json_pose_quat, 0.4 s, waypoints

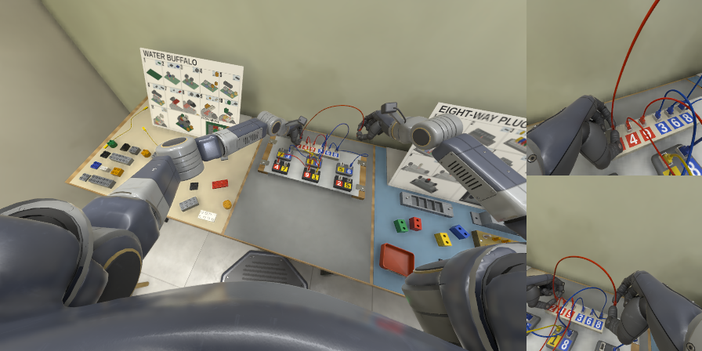R 572 -279 189, 17 43 -89, 97 -25 6, 1, tips 18 34 107, 19 55 108, 6 45 63, -10 43 56, -22 42 51. L 638 -108 51, -11 -49 -87, -98 21 0, 0, tips 17 -35 106, 19 -56 108, 7 -44 65, -10 -40 58, -21 -40 53. Base. Camera 100 5 670, 49 5 -87, 9 -100 0
{"right": {"position": [0.572, -0.279, 0.189], "rotation": [0.121, -0.763, -0.600, -0.206], "gripper": 0.001, "thumb": [0.018, 0.034, 0.107], "index": [0.019, 0.055, 0.108], "middle": [0.006, 0.045, 0.063], "ring": [-0.010, 0.043, 0.056], "little": [-0.022, 0.042, 0.051]}, "left": {"position": [0.638, -0.108, 0.051], "rotation": [0.201, 0.607, -0.751, 0.162], "gripper": 0.000, "thumb": [0.017, -0.035, 0.106], "index": [0.019, -0.056, 0.108], "middle": [0.007, -0.044, 0.065], "ring": [-0.010, -0.040, 0.058], "little": [-0.021, -0.040, 0.053]}, "base": [0.000, 0.000, 0.000]}

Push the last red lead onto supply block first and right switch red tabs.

{"right": {"position": [0.573, -0.279, 0.189], "gripper": 0.000, "thumb": [0.019, 0.043, 0.102], "index": [0.021, 0.047, 0.104], "ring": [-0.010, 0.042, 0.056]}, "left": {"position": [0.637, -0.107, 0.044], "thumb": [0.019, -0.050, 0.098], "index": [0.022, -0.041, 0.098], "middle": [0.007, -0.045, 0.063], "ring": [-0.011, -0.043, 0.057], "little": [-0.021, -0.042, 0.051]}}
